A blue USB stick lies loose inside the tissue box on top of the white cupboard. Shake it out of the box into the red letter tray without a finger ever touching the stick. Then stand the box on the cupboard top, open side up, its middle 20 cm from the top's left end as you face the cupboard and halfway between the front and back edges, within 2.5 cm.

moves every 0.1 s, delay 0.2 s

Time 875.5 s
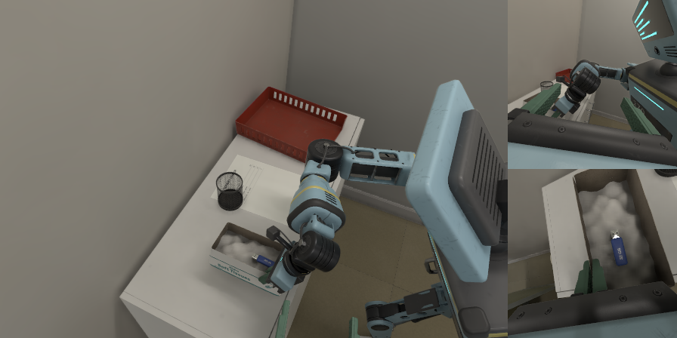C549 R512721345449586508543518589004e553687416 L534667304521506598598504479110e571720229

R511472535486508506500e515498546
R512472539485508507500e520500549
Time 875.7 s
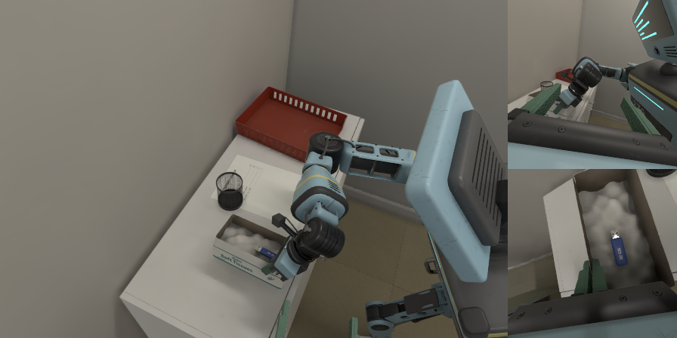C549 R513718350447584504545525586004e553687420 L534667304521506598598504479110e571720229

R512473542485509507500e524501550
R511474544485509506500e528502549
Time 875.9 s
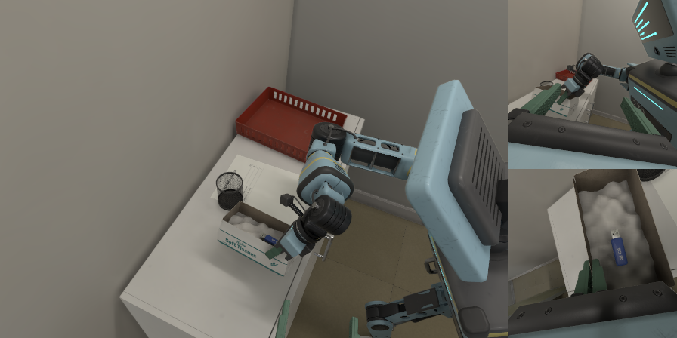C549 R516710360441581496549540577004e559686436 L534667304521506598598505479110e571720229

R510474545485509506500e533502548
R511475546486509506500e537503546
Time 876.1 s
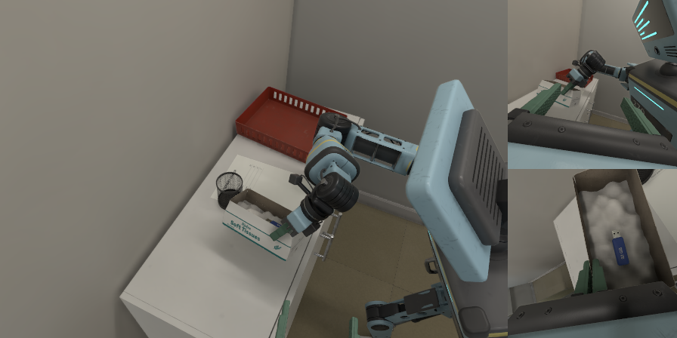C549 R519704370437577491552551568004e565687447 L534667304521506598598504479110e571720229

R510477548486509506500e543503545
R510479549486509505500e548503543
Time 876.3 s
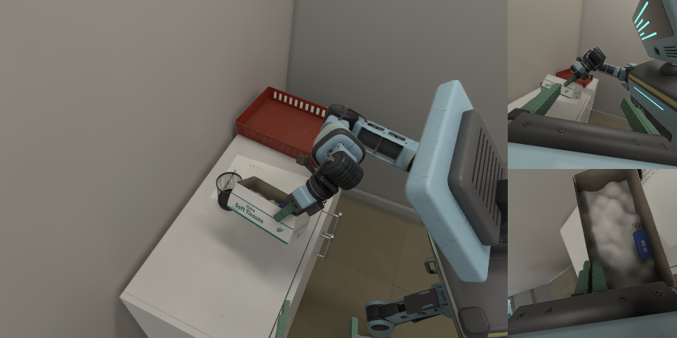C549 R521698380433573487554561558004e573687457 L534667304521506598598505479110e571720229

R509480550486509505500e553501539
R508482551487509505500e558500536
